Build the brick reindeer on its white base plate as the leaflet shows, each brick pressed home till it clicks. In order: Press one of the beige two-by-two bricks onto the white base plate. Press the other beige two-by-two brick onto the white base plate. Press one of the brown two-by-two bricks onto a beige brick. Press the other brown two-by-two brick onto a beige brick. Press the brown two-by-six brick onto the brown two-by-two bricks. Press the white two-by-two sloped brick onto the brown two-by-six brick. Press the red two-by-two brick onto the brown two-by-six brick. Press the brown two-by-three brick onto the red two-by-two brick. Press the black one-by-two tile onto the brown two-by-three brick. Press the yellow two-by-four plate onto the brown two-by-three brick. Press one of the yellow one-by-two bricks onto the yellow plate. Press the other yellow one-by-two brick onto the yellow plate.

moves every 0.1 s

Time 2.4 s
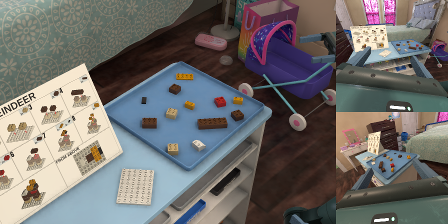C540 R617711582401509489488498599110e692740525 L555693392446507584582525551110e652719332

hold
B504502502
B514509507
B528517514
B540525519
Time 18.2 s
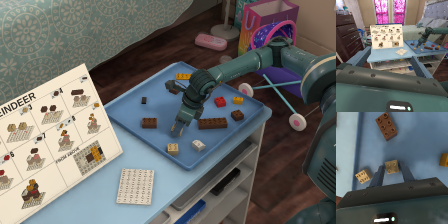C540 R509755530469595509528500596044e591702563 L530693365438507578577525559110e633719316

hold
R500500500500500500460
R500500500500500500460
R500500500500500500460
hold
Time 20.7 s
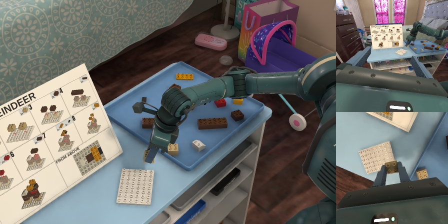C540 R488741484468595504512500599030e554712533 L530693365438507578577525559110e633719316

R478507453499496500500
R480511457499496501500
R487515471500497501500
R493516485500498501500
R498513495
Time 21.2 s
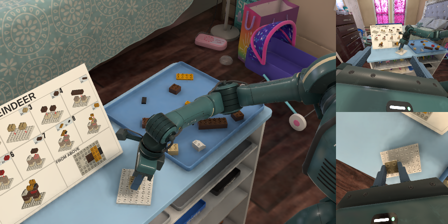C540 R479748465468595502506500600030e546713518 L530693365438507578577525559110e633719316

R499507499
hold
R500501501
R500501500
R500501500
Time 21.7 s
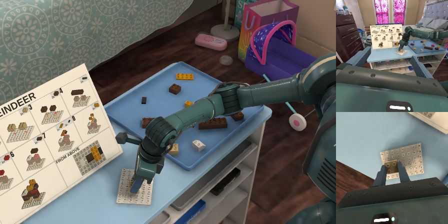C540 R479750465468595502506500600030e546714518 L530693365438507578577525559110e633719316

hold
R501501500
hold
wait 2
R499504500
R499509500
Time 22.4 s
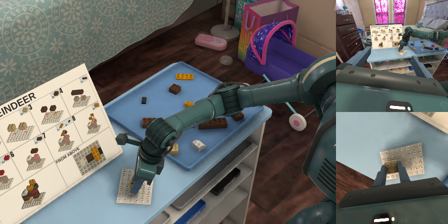C540 R479751465468595502506500600030e547714518 L530693365438507578577525559110e633719316

R499511500501500500500
R500509500
R500505499
R500503499
R500502500
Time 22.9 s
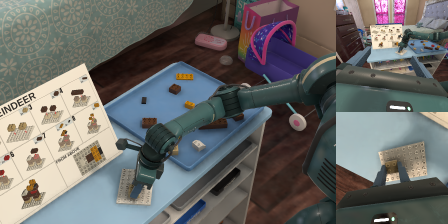C540 R479755465468595503506499600030e547716517 L530693365438507578577525559110e633719316

R500502500
R500503500
R500504500
R500507500
R500510500500500499500
R500512500
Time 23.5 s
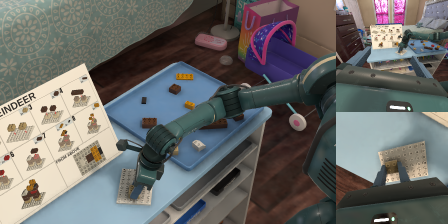C540 R479756465467594503506499600031e547716517 L530693365438507578577525559110e633719316

R500512500
R500513500
R500512500
R501507500
R501502500
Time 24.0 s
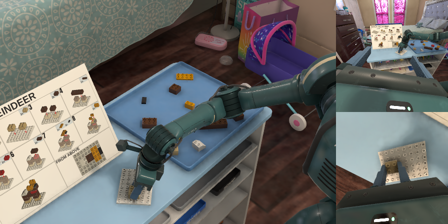C540 R479756465467594503506499600030e547716517 L530693365438507578577525559110e633719316

R501501500
hold
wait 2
R500501500500500500511
hold
R500500500
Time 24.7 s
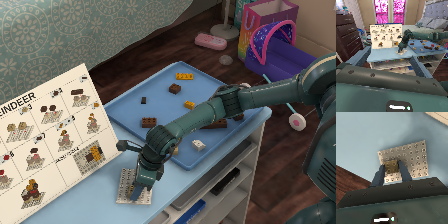C540 R479756465467594503506499600042e548716517 L530693365438507578577525559110e633719316

hold
R500495500
R500488500
R503478504500499500500
R508469511
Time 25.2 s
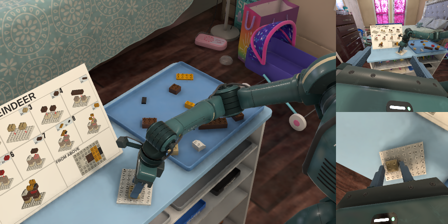C540 R480751465467594503506499600041e547714518 L530693365438507578577525559110e633719316

R517470523500498499496
R527480535500498499500
R533490543500498499500
R536494545500498499500
R536494545500497499500
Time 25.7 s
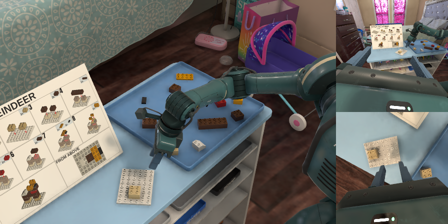C540 R493741483468595501502500600037e557712537 L530693365438507578577525559110e633719316

R536495545500497499500
R535497545500497499500
R533500544500498499500
R525506536499498499500
R514513523
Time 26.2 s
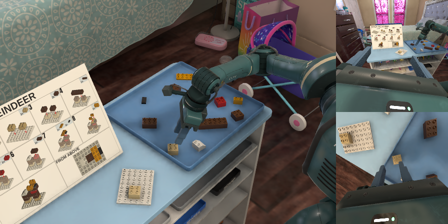C540 R510740505468595499497500600037e579705558 L530693365438506578577525559110e632719316

R504514512500499500500
R500510504
R499505501
hold
R500501500
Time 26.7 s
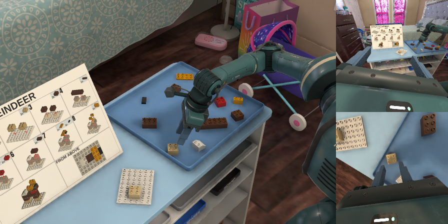C540 R511744509468595499496500600037e582704560 L530693365438507578577525559110e633719316

hold
hold
hold
R497507500
R494514500
R494516499
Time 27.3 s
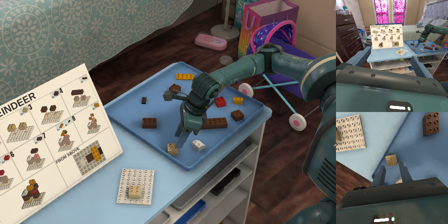C540 R510748509469595499496500600037e582705559 L530693365438507578577525559110e633719316

R495514499500501500500
R496511500
R497510500
R497508500
R498507500
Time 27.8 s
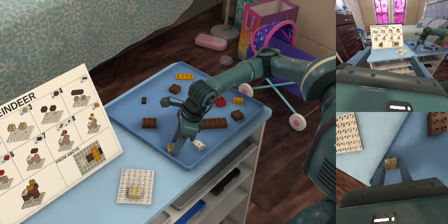C540 R508753508469595499497500600037e581708558 L530693365438507578577525559110e633719316

R498506500
R498505500
R499503500
hold
hold
R500500500500500500463
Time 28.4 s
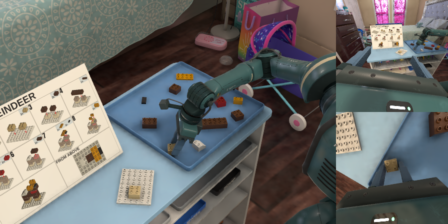C540 R507755508469595499497500600037e581709557 L530693365438507578577525559110e633719316

hold
hold
hold
hold
hold
R500493500
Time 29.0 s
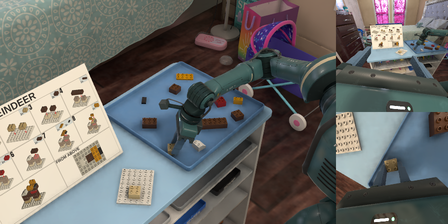C540 R507755508469595499497500600030e581709557 L530693365438507578577525559110e633719316

R499484499
R496470496500501500500
R491462491500502500500
R480469480500502500500
R469483469500503499500
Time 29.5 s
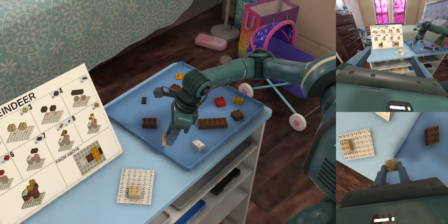C540 R501741502469595499500501600030e573708554 L530693365438507578577525559110e633719316

R463494461500503499500
R462499460501503500500
R464505461500503501500
R467511465500503501500
R477516476500502501500
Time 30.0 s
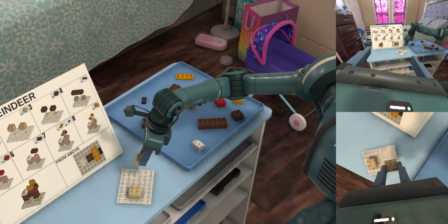C540 R483743483470595502505500600030e553711532 L530693365438507578577525559110e633719316

R488517488
R496513496500501501500
R499507499
R500503500
hold
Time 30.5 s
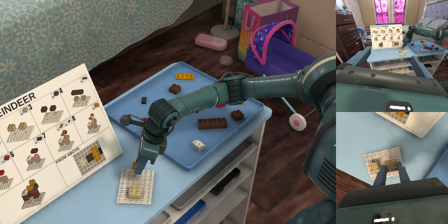C540 R481747481469595502506500600030e551713529 L530693365438507578577525559110e633719316

R500501501
R500501500
hold
R500501500
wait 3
R500506500
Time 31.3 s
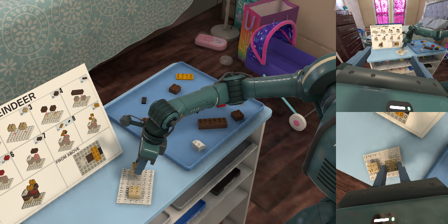C540 R481748481469595502506500600030e552713529 L530693365438507578577525559110e633719316

R499512501500499501500
R499514501
R500512501
R500508500
R500504500
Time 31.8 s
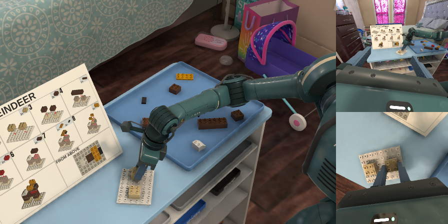C540 R481754481468595502505500600030e553715529 L530693365438507578577525559110e633719316

R500502500
R500502500
R500503500
R500504500
R500507500
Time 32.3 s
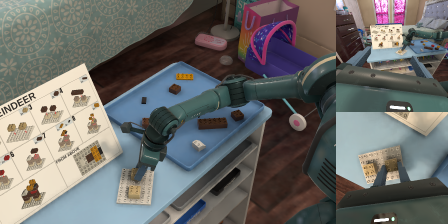C540 R481754481468595502505500600030e553715529 L530693365438507578577525559110e633719316

R500509500
R500512500500500499500
R500512500
hold
R501511500
R501507500
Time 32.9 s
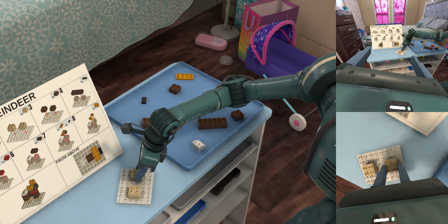C540 R481755481467595502505500600030e553716529 L530693365438506578577525559110e633719316

R501502500
R501501500
hold
R500500500500500500500
hold
R500500500500500500511
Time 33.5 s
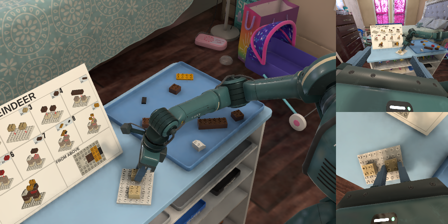C540 R481755481468595502505500600030e553716529 L530693365438507578577525559110e633719316

hold
hold
hold
R500499500
R500492500
R500484502
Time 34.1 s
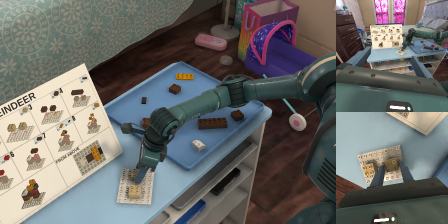C540 R481754481468595502505500600041e553715529 L530693365438507578577525559110e633719316

R503474510500503500500
R507469521500505500503
R512476536500507500500
R516488549500508500500
R518496556500509500500e531497535
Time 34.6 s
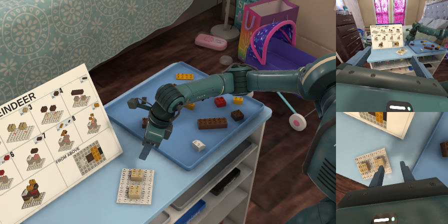C540 R486742495468595505515500599044e558710539 L530693365438507578577525559110e633719316

R519498556500508501500
R519498556500508500500
R518497556500508500500
R518498556500508500500
R518498555500507500500
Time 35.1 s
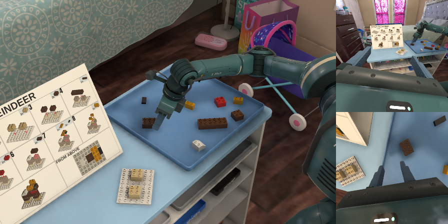C540 R495741525468594510529500596044e576705556 L530693365438507578577525559110e632719316

R518498556501507500500
R518498556501508501500
R519498556500508501500
R519498555500508500500
R518497555500508500500
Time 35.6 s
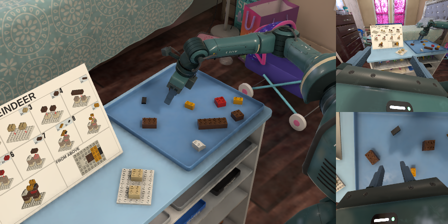C540 R505739555468594515542500591044e595692567 L530693365438507578577525559110e632719316

R518498556500508500500
R517502555500508500500
R514507551500508501500
R507512537501507501500
R501515522501505500500
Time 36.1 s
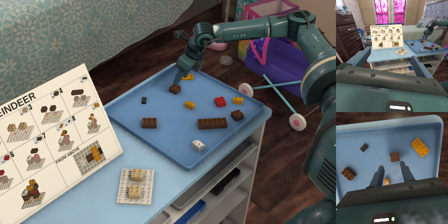C540 R513741581469593519555501584044e604681569 L530693365438507578577525559110e632719316

R499512509
R499507503
R499503500
R499502500
hold
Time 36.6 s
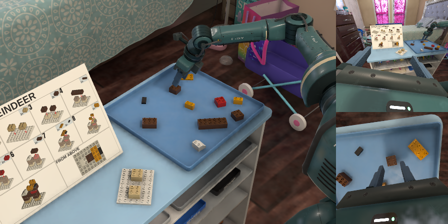C540 R512745584470593520556500583044e603684569 L530693365438507578577525559110e632719316

hold
R498506501
R495512501
R494516502
R494516503
